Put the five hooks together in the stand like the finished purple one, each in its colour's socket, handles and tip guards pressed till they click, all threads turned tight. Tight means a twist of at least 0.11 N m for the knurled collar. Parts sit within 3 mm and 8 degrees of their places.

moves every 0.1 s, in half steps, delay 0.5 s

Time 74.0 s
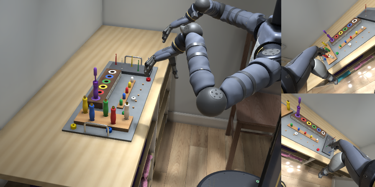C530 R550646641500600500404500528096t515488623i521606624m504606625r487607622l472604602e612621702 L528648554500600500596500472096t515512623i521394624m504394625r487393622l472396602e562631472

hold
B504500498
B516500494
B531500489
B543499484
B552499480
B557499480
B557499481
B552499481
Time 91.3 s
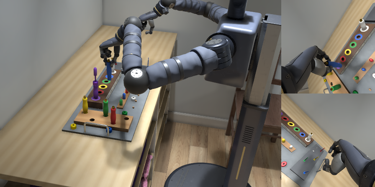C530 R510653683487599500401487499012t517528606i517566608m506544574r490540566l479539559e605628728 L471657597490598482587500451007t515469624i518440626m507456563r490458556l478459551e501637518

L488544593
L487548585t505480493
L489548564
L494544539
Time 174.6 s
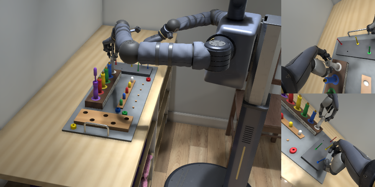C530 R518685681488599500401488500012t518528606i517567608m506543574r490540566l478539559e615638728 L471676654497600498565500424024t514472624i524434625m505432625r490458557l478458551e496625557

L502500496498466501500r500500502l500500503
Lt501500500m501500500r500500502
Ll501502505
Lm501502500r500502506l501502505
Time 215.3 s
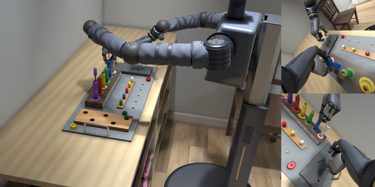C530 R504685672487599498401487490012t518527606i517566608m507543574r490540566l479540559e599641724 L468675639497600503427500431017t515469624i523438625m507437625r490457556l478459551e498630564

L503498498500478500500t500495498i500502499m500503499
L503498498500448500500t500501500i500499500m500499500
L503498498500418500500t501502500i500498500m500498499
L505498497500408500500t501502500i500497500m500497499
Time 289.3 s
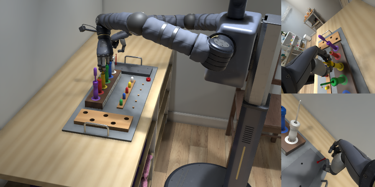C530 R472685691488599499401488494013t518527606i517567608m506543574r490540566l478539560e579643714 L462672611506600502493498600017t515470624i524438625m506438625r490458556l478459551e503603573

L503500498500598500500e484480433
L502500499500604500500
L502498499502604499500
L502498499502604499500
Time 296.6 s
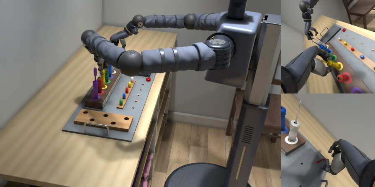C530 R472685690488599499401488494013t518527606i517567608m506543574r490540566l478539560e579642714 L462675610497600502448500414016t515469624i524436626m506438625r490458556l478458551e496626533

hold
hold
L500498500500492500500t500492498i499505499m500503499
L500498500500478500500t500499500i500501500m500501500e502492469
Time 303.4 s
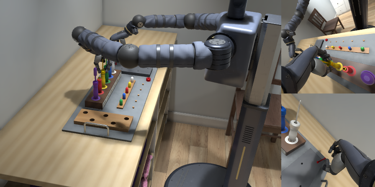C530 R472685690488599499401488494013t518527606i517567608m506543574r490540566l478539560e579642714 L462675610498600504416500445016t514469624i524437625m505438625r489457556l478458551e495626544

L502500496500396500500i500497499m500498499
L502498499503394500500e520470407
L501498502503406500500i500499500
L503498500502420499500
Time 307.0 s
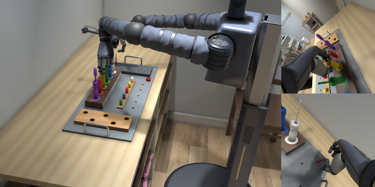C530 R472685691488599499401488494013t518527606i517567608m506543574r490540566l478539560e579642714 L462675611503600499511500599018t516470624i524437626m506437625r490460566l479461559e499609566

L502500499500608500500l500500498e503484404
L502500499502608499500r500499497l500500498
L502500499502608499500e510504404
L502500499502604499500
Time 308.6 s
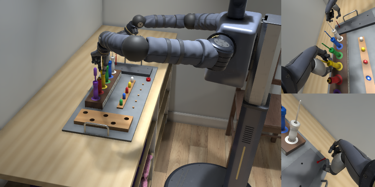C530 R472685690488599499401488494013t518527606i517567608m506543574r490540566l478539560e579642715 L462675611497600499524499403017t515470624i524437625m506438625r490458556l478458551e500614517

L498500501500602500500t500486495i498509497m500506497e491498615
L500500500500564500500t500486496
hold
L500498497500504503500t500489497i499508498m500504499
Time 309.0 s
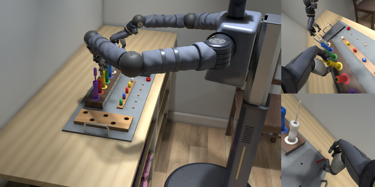C530 R472685690488599499401488494013t518527606i517567608m506543574r490540566l478539560e579643714 L462675610497600501461500408017t515469624i524437625m506438625r490457556l478458551e497626529

Lt500491497i499506498m500503499
hold
L500500500500498500500t501493498i499505499m500503499
L500498500500490500500t500498500i500502500m500501500
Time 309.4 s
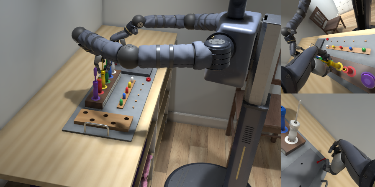C530 R472685691488599499401488494013t518527606i517567608m506543574r490540566l478539560e579642714 L462675611499600503416501445016t514469624i524437625m506438625r490457556l478458551e495626544

L500498500500478500500t500501500i500499500m500499500
L500498500498442501500t500502500i500498500m500498500e504496430
L502500499498408501500t500503500i500497500m500497500
L503498498500396500500t500502500
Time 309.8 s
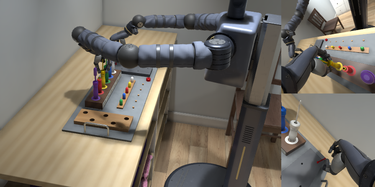C530 R472685691488599499401488494013t518527606i517567608m506543574r490540566l478539560e579642714 L462675611498600503416500446017t514469624i524437625m506438625r490457556l478458551e495626544

L503498498502396499500t500501500e519472410
L503498500503406500500
L501500502501420502500t501500500i500499500m500499500r500502503l500501504
L501500502500426500500e508462480
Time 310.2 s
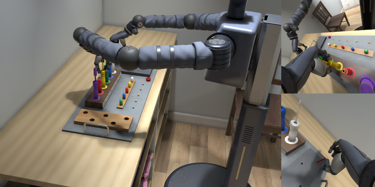C530 R472686691488599499401488494013t518527606i517567608m506543574r490540566l478539560e579642714 L462675611496600501438499422021t514472624i524435626m506436625r490457556l478458551e496626531

L501500502502428499500r500501502l500501502
L501500502502428499500r500500502l500500502e501464504
L501500502500428500500
L501498502500422500500r501503504l501502503
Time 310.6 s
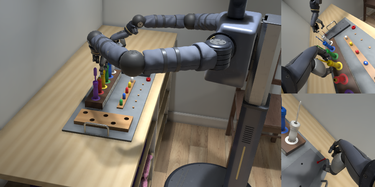C530 R472685690488599499401488494013t518527606i517567608m506543574r490540566l478539560e579642714 L462675610496600499506499400024t514473624i524434626m506434626r490457556l478458551e500620516

L500500503500416500500r501502504l501501504e489486540
L497498502500410500500l501501503
L498500501498400501500r500500502
L500500503498392501500l501500501e485494592
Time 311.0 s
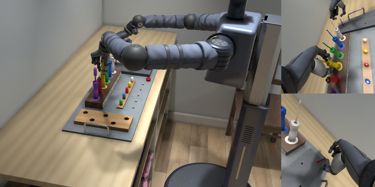C530 R472685690488599499401488494013t518527606i517567608m506543574r490540566l478539560e579642714 L462675611497600498557500418025t514473624i524433626m506433626r490458560l478460555e500612516

L500500503500388500500r499500502
L498500501499388498500l500500501e495504602
L500502500499390498500r500499501
L500500500499390498500e507502599
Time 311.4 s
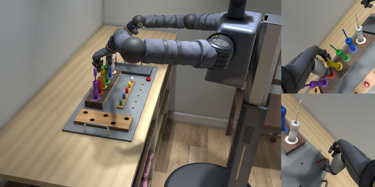C530 R472685690488599499401488494013t518527606i517567608m506543574r490540566l478539560e579642714 L462675611499600497595500469025t514473624i524433626m506433626r491461564l478461558e497611528

L502502499498390497500e516480602
L500498500497390500500e521488591
L501498502498390501500e519516578
L500500500500408500500e517514562
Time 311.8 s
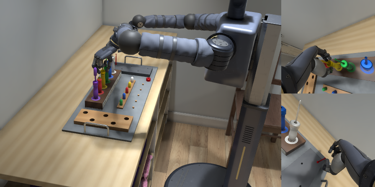C530 R472685691488599499401488494013t518527606i517567608m506543574r490540566l478539560e579642714 L462675611501600498587500549025t514473624i524433626m506433626r490461566l479461560e496612548

L499500498500452500500
hold
hold
hold
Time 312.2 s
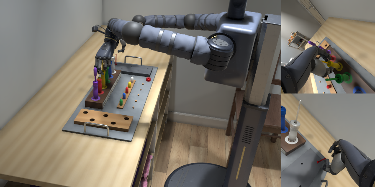C530 R472685691488599499401488494013t518527606i517567608m506543574r490540566l478539560e579642714 L462675611504600499511500599025t514473624i524433626m506433626r490460566l479461560e499611568

Lt501496501i500507500m500506500
L500500500500502500500
L500500500500504500500t500496500
L500500500500504500500t500496499i499503499m500502499
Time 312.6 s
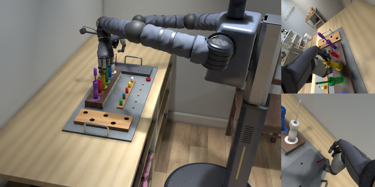C530 R472685690488599499401488494013t518527606i517567608m506543574r490540566l478539560e579642714 L462675611504600500490500599025t514473624i524433626m506433626r490460566l479461560e501612572

L500500500500506500500t501486496i498507498m500506497r500500498l500500498
L500500500500508500500t502480493i498510496m500509495r500500497l501500497
L500500500500526500500t501485495i499508497m500507497
L500498500500568500500t501484495i499510497m500509497r500500497l501499497
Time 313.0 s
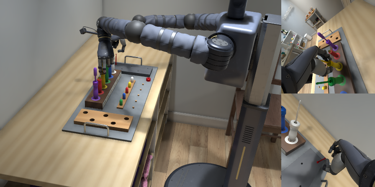C530 R472685690488599499401488494013t518527606i517567608m506543574r490540566l478539560e579642714 L462675611504600500491500600019t515471625i524437626m506437626r490460566l479461560e501611572

L502498499503602500500t501481494i498511497m499510496r500500497
L502500499502614499500t501479492i498512496m499512495l500500498e491452425
L502500499500616500500t501476492i497512496m499512495r500500497l500500498
L502500499500616500500t502475491i498512496l500500498e496466412
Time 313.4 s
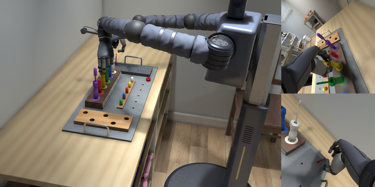C530 R472685691488599499401488494013t518527606i517567608m506543574r490540566l478539560e579642714 L462675611504600500497500600016t516469624i524438626m506437625r490460564l479461557e500610570

L502500499500616500500r500499497l500499498
L503500498500616500500t501477492i498511496m500511496l500499498e503488397
L503500498502614499500t501480493i498510496m500510496r499499498
L502500499502610499500t500482494i498510497m500509496r499499499l500499499e512506403
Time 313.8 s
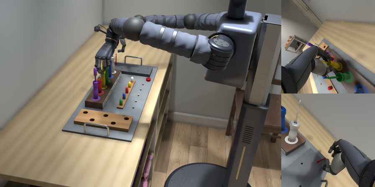C530 R472685690488599499401488494013t518527606i517567608m506543574r490540566l478539560e579642714 L462675611503600498567500574016t515469624i524439626m506438625r491460561l479460555e498601555

L500500497502604499500t500483494i498509497l500499499e514502423
L500500497500586500500t500483495r500498499e513496449
L499500498502570499500t500484495i498509497m500509497
L499500498502564499500
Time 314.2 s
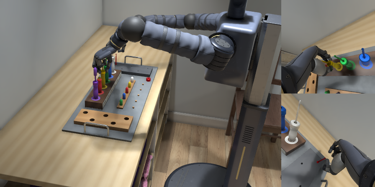C530 R472685690488599499401488494013t518527606i517567608m506543574r490540566l478539560e579642714 L462675611500600496600500495015t515469624i524439626m506438626r491459557l479459552e498599533

L499500498502562499500
L497500500500560500500t500489497i499506499m500506498e495558476
L497500500500562500500i499506498e492582481
L499500498500562500500t499489497e493584490
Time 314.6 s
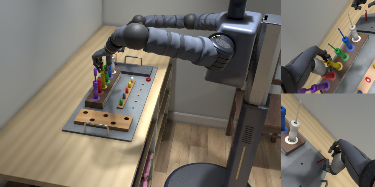C530 R472685690488599499401488494013t518527606i517567608m506543574r490540566l478539560e579642714 L463675611497600497572500430016t515469624i524439626m506438625r490458556l478458551e501599521

Re500500500 L499500498500570500500i498505498e491584511
L497500500500584500500t499490498m499505498e490586537
L497500500500594500500t499489497e487570564
L497502500500606500500t500487496i499507498m499506497
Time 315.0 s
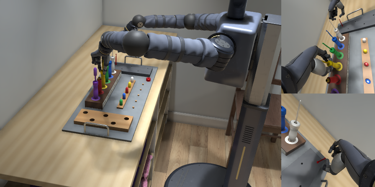C530 R472685690488599499401488494013t518527606i517567608m506543574r490540566l478539560e579642714 L462675611496600499533500405017t515470624i525439626m507438626r490457556l478458551e500610517

L498500501501604502500t500486496i499508498m500507497
L500500503501564502500t500485495i499509497m500508497
L501500502498522501500t499481494i498511497m500509497
Lt497481494
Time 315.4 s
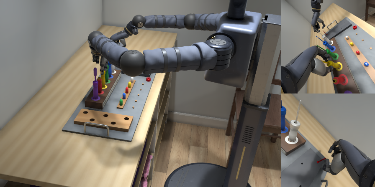C530 R472685690488599499401488494013t518527606i517567608m506543574r490540566l478539560e579642714 L462675610497600501476500403017t515470625i524438626m506438626r490457556l478458551e498628524

hold
Lt497482494i499510496
Lt497485495i499509497m500507497
L499498498500494500500t498493498i499504499m500503499
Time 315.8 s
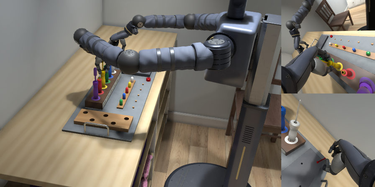C530 R472685691488599499401488494013t518527606i517567608m506543574r490540566l478539560e579642714 L462675611498600503427501432016t517470624i524438626m506439625r490457556l478458551e496629538

L499498498500484500500t500501500i499500500m500499500
L499498498498454501500t500502500i499498500m500498500
L500500500498416501500t500503500i500497500m500497500e513494412
L502500499501402502500t500503500i500496500m500497500
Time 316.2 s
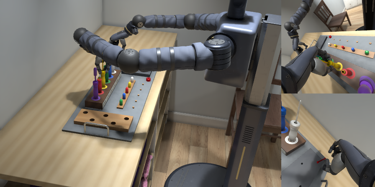C530 R472685691488599499401488494013t518527606i517567608m506543574r490540566l478539560e579642714 L462675611498600503427500432016t517469624i524439626m506439626r490457556l478458551e496629539

L503498498503406500500i500497500m500497500
L503498500502412499500i500498500
L502500503502416499500i500498500r500501502l500501502
L502500503500422500500t499500500r500501504l500501503
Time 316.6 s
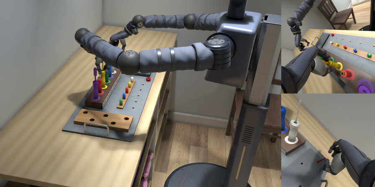C530 R472685691488599499401488494013t518527606i517567608m506543574r490540566l478539560e579642714 L462675611497600501447499416020t517471625i523436626m506436626r490457556l478458551e497629528

L501500502500422500500i500500499m500500499r500503505l501502506e503496493
L500498500500416500500i500501499r500501506e498530511
L501500502500412500500l500500503e494544526
L498500501500402500500r500499503l500500502
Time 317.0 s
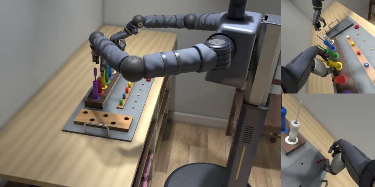C530 R472685690488599499401488494013t518527606i517567608m506543574r490540566l478539560e579642714 L462675610497600499514499401026t516474625i524432626m506433626r490457556l478458551e500625515

L497500502500396500500r500500502l500500502
L500498503498426501500
L501498502498470501500r500501501
Ll500501501
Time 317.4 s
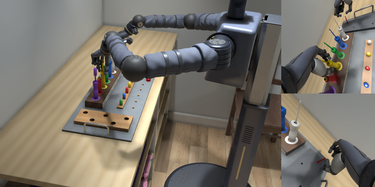C530 R472685690488599499401488494013t518527606i517567608m506543574r490540566l478539560e579643714 L463675610498600497568499427026t516474625i524432625m506433625r490460563l479460557e500629516

Lr500500501
hold
hold
L500500500t499494500i500504500m500504500
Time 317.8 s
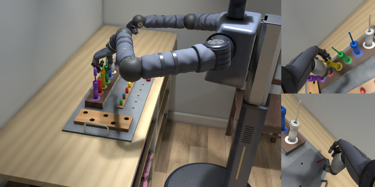C530 R472685691488599499401488494013t518527606i517567608m506543574r490540566l478539560e579642714 L463675611499600497598500478026t516474625i524433625m506433625r490459565l478460559e497631526

L499500498500502500500
L499500498500504500500t500494500i500504500m500504500
L500500500500504500500t500497499i500501500m501500500
L500500500500506500500t501486496i499506498m500505498r500500498l501499498
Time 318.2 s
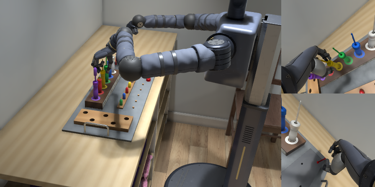C530 R472685690488599499401488494013t518527606i517567608m506543574r490540566l478539560e579642714 L463675611499600497598500479026t516474625i524433625m506433625r490460566l478461560e497631526

L502500499500508500500t502476490i498511496m500510495r500500497
L500500500500524500500t503471488i498514495m499513494l501499497
L500502500500566500500r500500497
L500500500500586500500i498515495r500500497l500500498e513482449
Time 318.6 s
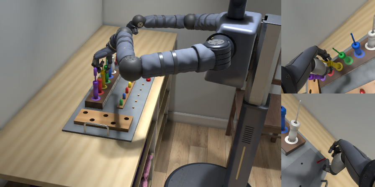C530 R472685690488599499401488494013t518527606i517567608m506543574r490540566l478539560e579643714 L462675611499600497597500477019t515470625i524435626m506436625r490460566l478461560e497631526

L499500498503554500500t500474489r500500497l500500498
Li497516495r500500497l500500498
L501500502500502500500t495475489m501510496r500500497l500499498
hold
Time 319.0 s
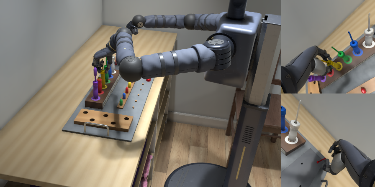C530 R472685691488599499401488494013t518527606i517567608m506543574r490540566l478539560e579643714 L462675611499600496592500461015t516467624i524436625m506438624r490460563l479460557e499631520

L501500502500496500500t494475489i498517494m501509496r500499498l500499498
L501500502499478498500
L502500503499468498500
L501500502500480500500t494475489i497516494m500510495r499499499l500499498
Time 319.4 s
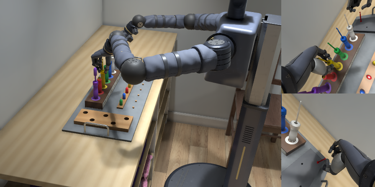C530 R472685690488599499401488494013t518527606i517567608m506543574r490540566l478539560e579643714 L462675610497600498575500433014t521466624i523435625m505439624r490460559l479460554e500629516

hold
hold
L500500500500510500500r500499499
L500502500500540500500
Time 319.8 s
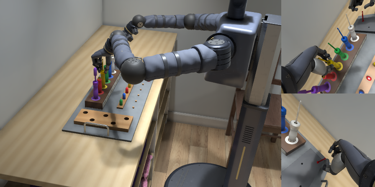C530 R472685690488599499401488494013t518527606i517567608m506543574r490540566l478539560e579643714 L462675610498600497581500442014t519466624i524436625m505439624r491459557l478459552e499629518

L500500500500556500500e509496474
L500500500500538500500
Lt495475490
hold
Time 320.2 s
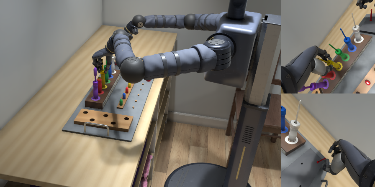C530 R472685690488599499401488494013t518527606i517567608m506543574r490540566l478539560e579642714 L462675611498600497584500445014t517466624i524436625m505438624r490458557l478458551e499629518

hold
L501500502500510500500
L500500500500536500500
L500500500502550499500
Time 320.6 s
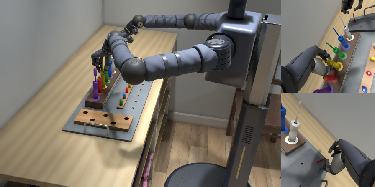C530 R472685690488599499401488494013t518527606i517567608m506543574r490540566l478539560e579642714 L462675610497600498565500424014t517466624i524436625m505439624r490457556l478458551e500628515

L501500502502534499500t494474489m501509496
hold
Lt491475489i498517494m501508497
hold
